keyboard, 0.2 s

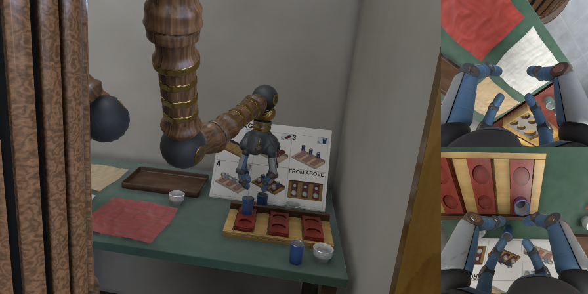R 151 494 1289, -1 100 0, -59 0 81, 60, tips 0 -40 179, 39 0 179, 0 40 179, -40 0 179. L -470 418 1273, 1 100 0, -16 0 -99, 79, tips 0 50 179, 49 0 179, 0 -49 179, -49 0 179. Base. Camera 617, 2 28 96, 100 -6 0

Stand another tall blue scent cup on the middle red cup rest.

R> d11 w19
